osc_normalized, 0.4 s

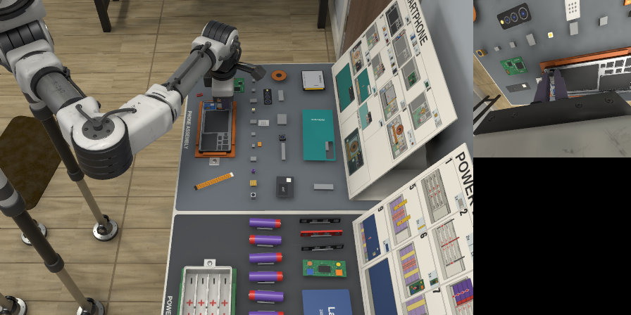R 645 50 32, 0 15 -99, -2 -99 -15, 10. Base. Camera 705 -830 936, -3 61 -79, 100 0 -4

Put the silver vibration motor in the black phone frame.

[-0.005, 0.001, -0.027, 0.000, 0.000, 0.000, 0.87, 0.000, 0.000, 0.000]
